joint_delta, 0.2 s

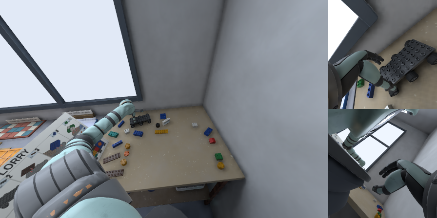R joints -33 33 -11 136 136 -58 -81, 198 -101 157, 29 82 -50, 17 47 86, 35, tips 13 16 104, 18 63 106, 4 64 105. L joints 3 58 9 83 52 -81 77, 405 646 60, 0 0 -100, -53 -85 0, 73, tips 12 3 105, 20 -82 106, 6 -82 106. Torso joints 283. Base. Head 40 35. Camera 103 58 623, 58 53 -63, 64 -77 -5

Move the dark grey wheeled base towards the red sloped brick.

R500500500500500500500499t500500500i500500500 L503498497494495502501499t500500500i500500500m500500500 B500500500
